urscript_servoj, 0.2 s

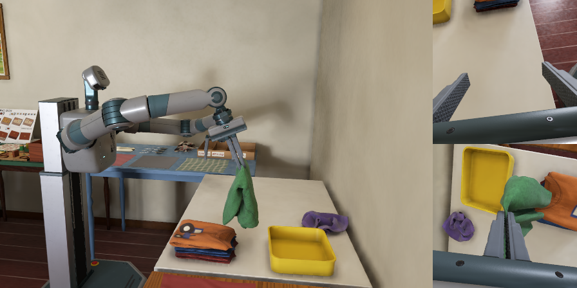R joints 118 41 -112 58 -77 77 102, 811 -442 1113, 38 0 -93, -92 -5 -38, 4. L joints 77 35 -61 87 107 -76 -41, 678 67 999, 0 -71 -71, -100 0 0, 127. Torso joints 624. Base. Camera 860 -1688 1472, -11 97 -22, 99 12 2
servoj([2.0630, 0.7078, -1.9496, 1.0061, -1.3353, 1.3494, 1.7786]) # right
rq_move(247) # right
servoj([1.3506, 0.6059, -1.0691, 1.5102, 1.8724, -1.3316, -0.7197]) # left
rq_move(2) # left
set_torso([0.624])
set_base([0.000, 0.000, 0.0000])

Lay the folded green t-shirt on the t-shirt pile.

servoj([1.9969, 0.6986, -1.9460, 0.9795, -1.3550, 1.2692, 1.7678]) # right
rq_move(255) # right
set_base([0.000, 0.000, -0.0001])
